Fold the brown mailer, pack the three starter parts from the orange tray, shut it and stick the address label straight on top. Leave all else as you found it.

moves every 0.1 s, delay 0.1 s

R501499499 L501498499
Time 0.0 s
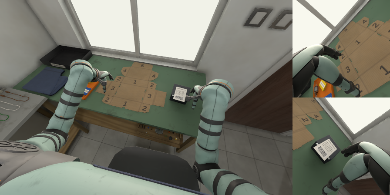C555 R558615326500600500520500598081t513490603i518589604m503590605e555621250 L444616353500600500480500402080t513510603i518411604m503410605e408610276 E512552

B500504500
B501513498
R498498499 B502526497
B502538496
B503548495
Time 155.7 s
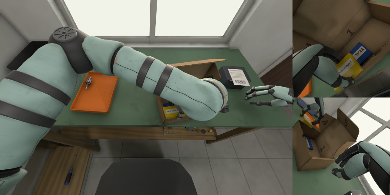C559 R597586300467591526430458557013t513527604i518552606m503552605e627581209 L530596295501598482518482403045t513490604i518432605m504432605e462538299 E500545

L502511537516500501500
L499522525512501500500
L498532512e500532499
L498536504e499534498
L498534501e499534497
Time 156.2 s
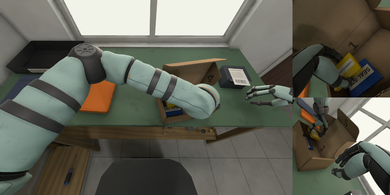C559 R597586299467591526430458557013t513527604i518552606m503552605e628581209 L533607309499600502517502402045t513490604i518432605m504432605e466547298 E500545

L498527499e499529497
L498518500
L499508499501500500500
Lt500493500i499505500m500503500
L499500499t500498500i500502500m500501500
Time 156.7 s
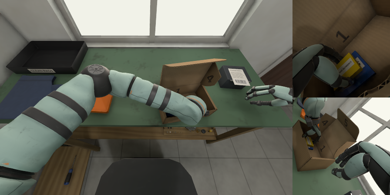C559 R597586299467591526430458557013t513527604i518552606m503552605e628581209 L533620310499600503517503402045t512490604i518432605m504432605e466559297 E500545

Lt500501500i500499500m500499500
Lt500502500m500499500
Lt500502500i500498500m500498500
Lt500503500i500498500m500497500
Lt500506500i500494500m500495500
Lt501507500i500495500
Lt501507500
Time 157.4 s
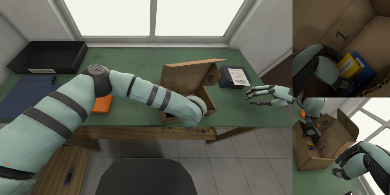C559 R597586299467591526430458557013t513527604i518552606m503552605e628581209 L533620310499600503517503402055t512494604i518426605m503426605e466559297 E500545

Li500499500
Lt501504500
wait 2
Lt500501500
hold
L498496499500500500500t500500501
L499477499499500500500t500499500
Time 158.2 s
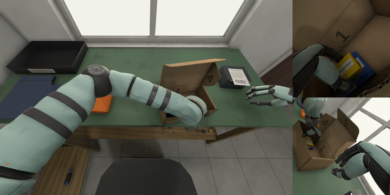C559 R597586299467591526430458557013t513527604i518552606m503552605e628581209 L533620310499600502517502402061t513499604i518425605m503425605e465558297 E500545

L499456498499500500500t500498500
L499450494497500499500t500498500
L499455486494500499500
L499468471489500499500
L497481459485500498500
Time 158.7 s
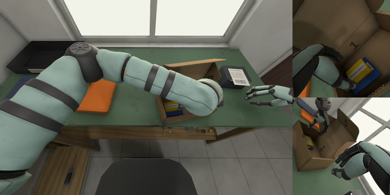C559 R597586299467591526430458557013t513527604i518552606m503552605e628581209 L533598303501600492517492402059t513497605i518425605m503425605e464542299 E500545

L482490464487499498500e487480503
L465495476492499499500t500499500i500504500m500503500e473483506
L453497484t500497500i500505500m500505500e462490507
L448498489e456494506
L449500495500502500500t500497500e454499503
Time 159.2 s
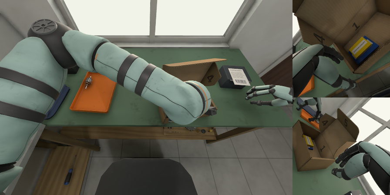C559 R597586299467591526430458557013t513527604i518552606m503552605e628581209 L515595290504598480517480404053t513495605i518429605m503429605e448534301 E500545

L453501501500505500500t500497500e451506501
L459501508500511500500i500503500m500501500e447518498
L464503515501516500500t500494500i500505500m500503500e444529494
L467503520501518499500t500501500i500500501m500501500
L468503521502518499500t500499500i500498500m500499500
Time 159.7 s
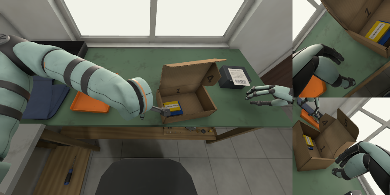C559 R597586299467591526430458557013t513527604i518552606m503552605e628581209 L495596294502598481498481402046t513491605i518433605m503431605e425541300 E500545

L468503521502518499500
L468503521502519499500
L468503521502519499500
L468503521503519498500
L468503522503519498500
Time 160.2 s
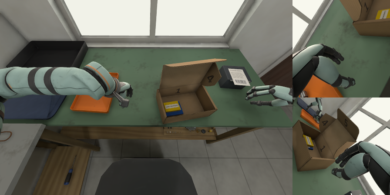C559 R597586299467591527430458557013t513527604i518552606m503552605e628581209 L477599307498599484463484408049t513491605i518430605m503430605e397555287 E500545

L469503522502519499500
L469502522502519499500
L469502521503519498500
L468503521503519498500e486505481
L468503521502518499500
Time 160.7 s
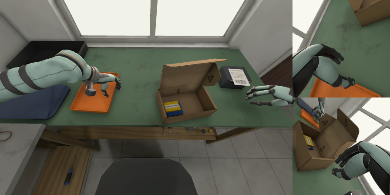C559 R597586299467591526430458557013t513527604i518552606m503552605e628581209 L458601321497599490430491429049t513491605i518430605m503430605e381558269 E500545

L469503521502518499500
L469502522502519499500
L469502522503519499500
L469503521503519499500
L469503521502519499500
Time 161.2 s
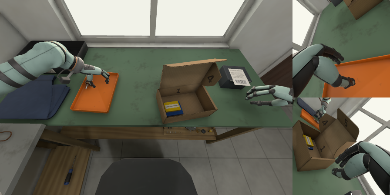C559 R597586299467591526430458557013t513527604i518552606m503552605e628581209 L441603333497600494410495457049t513491605i518430605m503430605e380560267 E500545

L469502521502519499500
L469502522503519499500
L469502522503519499500
L469502522502519499500
L471503520502517500500
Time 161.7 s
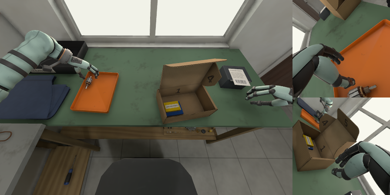C559 R597586299467591526430458557013t513527604i518552606m503552605e628581209 L424605346500600499400500493049t513491605i518430605m503430605e388563276 E500545

L483501511502510501500
L495499502501504501500
L499498499
hold
L499501499
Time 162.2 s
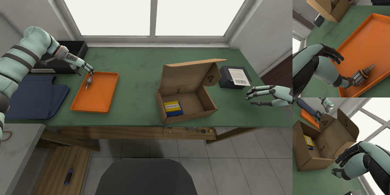C559 R597586299467591527430458557013t513527604i518552606m503552605e628581209 L419606349500600500400500502049t513491605i518430605m503430605e392563280 E500545

L497512502500502501500
L496523504500503501500
L498523502500502500500
L500516499
L502509498
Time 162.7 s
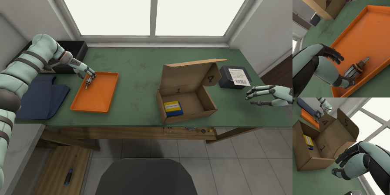C559 R597586299467591526430458557013t513527604i518552606m503552605e628581208 L418616350500600500400500505049t513491605i518430605m503430605e395567282 E500545

L505505498
L504506499
L501508499
hold
L500500499t499500500
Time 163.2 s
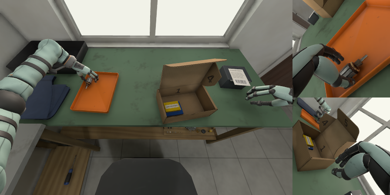C559 R597586299467591526430458557013t513527604i518552606m503552605e628581208 L419620350499600500400499505049t513492605i518430605m503430605e396569282 E500545

Lt499501500i500503500m500503500
Li500505500m500505500
Li500505500m500505500
Li500505500m500505500
Li500505500m500505500
Li500505500m500505500
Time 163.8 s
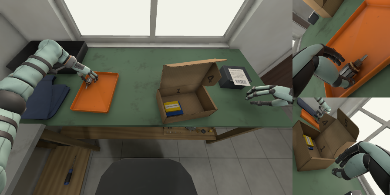C559 R597586299467591526430458557013t513527604i518552606m503552605e628581208 L419620350499600500400499505044t513492605i518435605m504435605e397569282 E500545

Li500505500m500505500
Li500504500m500505500
Li500504500m500505500
Li500504500m500505500
Li500504500m500505500
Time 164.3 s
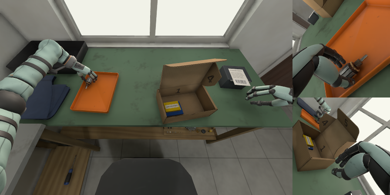C559 R597586299467591526430458557013t513527604i518552606m503552605e628581208 L419620350499600500400499505036t513492605i518442605m504443605e397569282 E500545

Li500504500m500505500
Li500504500m500505500
Li500504500m500505500
Li500505500m500505500
Li500505500m500505500
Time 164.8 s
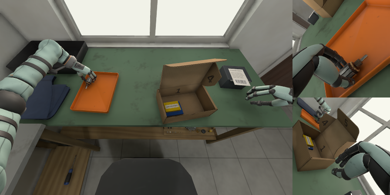C559 R597586299467591526430458557013t513527604i518552606m503552605e628581208 L419620350499600500400499505030t513492605i518448605m504450605e397569282 E500545

Li500505500m500500499
Li500505500
Lt500496500i500503500m500501500
Lt500490499i500503498m500504499
Lt501484499i499507497m500506499
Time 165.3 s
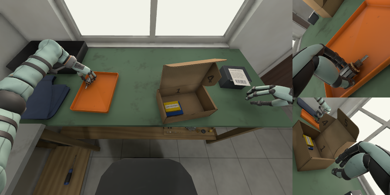C559 R597586299467591526430458557013t513527604i518552606m503552605e628581208 L419620350499600500400499505028t513493605i518452606m504451605e397569282 E500545

Lt501481497i499509495m500506497
Li499510496m500506497
Lt501481497i499512496m500508497
hold
L500496498i500512496
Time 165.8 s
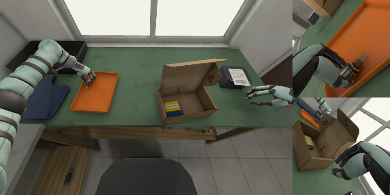C559 R597586299467591526430458557013t513527604i518552606m503552605e628581208 L419620350499600500400499505025t513490605i517453605m503452605e397569282 E500545

L500493499
L500491499
L500490499
L500485498
L500480498
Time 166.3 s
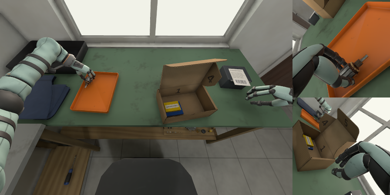C559 R597586299467591526430458557013t513527604i518552606m503552605e628581208 L419617350499600500400499505025t513490605i519453606m502453606e396568282 E500545

L500479499
L500481499
L500487499
hold
hold
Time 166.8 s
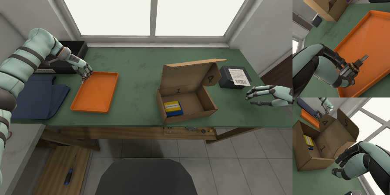C559 R597586299467591526430458557013t513527604i518552606m503552605e628581208 L420608350499600500400499505025t513490605i519453606m502453606e394564282 E500545

hold
L512496489499492501500t500481497m501509496
L525494479499485502500
L529493475499482501500
L529494476498481501500
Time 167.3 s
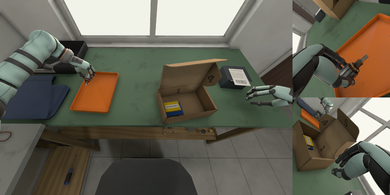C559 R597586299467591526430458557013t513527604i518552606m503552605e628581208 L427607345497600499400497491025t513491605i518453606m502453606e389565276 E500545

L529494477498482501500
L529494477498482500500
L529494476498481500500
L528493476499482501500
L528494476498482501500
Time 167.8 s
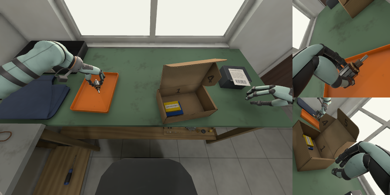C559 R597586299467591526430458557013t513527604i518552606m503552605e628581209 L444604331496600494412493454025t513491605i518453606m502453606e380561267 E500545

L529494477498482501500
L528494478498482501500
L528494477498482501500
L528493477498481501500
L528493477498481501500
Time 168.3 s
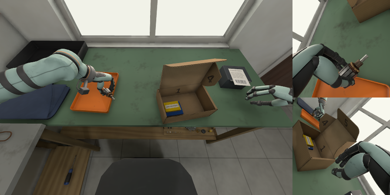C559 R597586299467591526430458557013t513527604i518552606m503552605e628581209 L459602320496599490431490429025t513491605i518453606m502453606e381558269 E500545

L528493477498482501500
L528493477498482501500
L528494477498482501500
L528494477498481501500
L529493477497481501500
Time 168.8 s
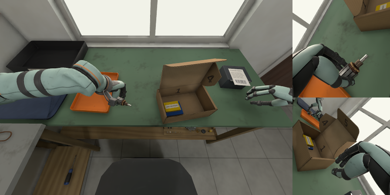C559 R597586299467591526430458557013t513527604i518552606m503552605e628581209 L476600306497599485463485408025t513491605i518453606m502453606e394556284 E500545

L529493477497481501500
L528494477498482501500
L528494476498482501500
L528493476498481501500
L528493478498481501500
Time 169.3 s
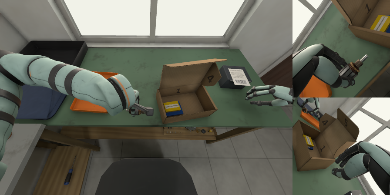C559 R597586299467591526430458557013t513527604i518552606m503552605e628581209 L492597294501598481497481402025t513491605i518453606m502453606e419543298 E500545

L530494481498483501500
L534495486498485501500e553479505
L539496494499491500500e550491501
L545497501500497500500e545501499
L548498506e543507497
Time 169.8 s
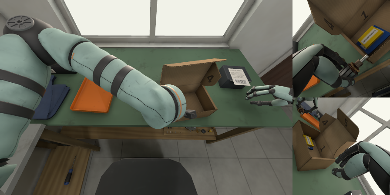C559 R597586299467591526430458557013t513527604i518552606m503552605e628581209 L510596288503598480518480404025t513491605i518453606m502453606e443534301 E500545

L549498509e540511495
L546498512502502498500e536513493
L542499515505505498500e532515492
L535501521508509499500e523520494
L529503526511512499500
